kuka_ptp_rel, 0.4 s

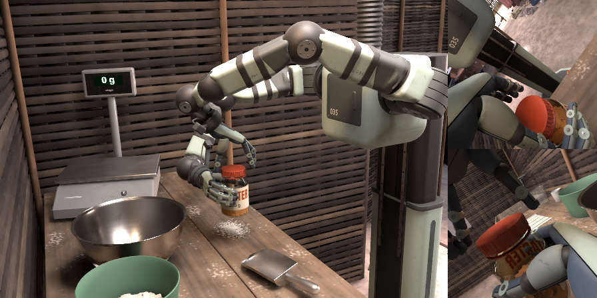R joints 86 22 26 69 -70 -43 10, 438 -20 140, -75 65 -15, 65 76 2, 66, tips 12 -1 105, 17 82 106, 3 74 106, -11 76 102. L joints 121 -16 27 62 -15 -94 -142, 444 -21 199, -1 -1 -100, 99 -15 -1, 81, tips 13 8 104, 18 -86 105, 3 -87 105, -10 -87 102. Torso joints 762. Camera 846 921 525, -36 -90 -26, -92 38 -5

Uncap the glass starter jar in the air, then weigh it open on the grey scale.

R: PTP_REL {A1 -0.03, A2 0.00, A3 0.05, A4 -0.06, A5 0.00, A6 -0.04, A7 0.05}
R: GRIP(51.1)
R: SET_thumb({thumb_x -0.9, thumb_y -1.2, thumb_z 0.2})
R: SET_middle({middle_x 0.1, middle_y 0.9, middle_z 0.0})
L: PTP_REL {A1 -0.72, A2 -0.36, A3 -0.56, A4 -0.09, A5 -0.24, A6 0.70, A7 -0.08}
L: GRIP(79.7)
L: SET_thumb({thumb_x -0.1, thumb_y -2.3, thumb_z -0.2})
L: SET_index({index_x -0.1, index_y 1.9, index_z 0.5})
L: SET_middle({middle_x 0.0, middle_y 2.2, middle_z 0.0})
L: SET_ring({ring_x 0.1, ring_y 2.3, ring_z 0.1})
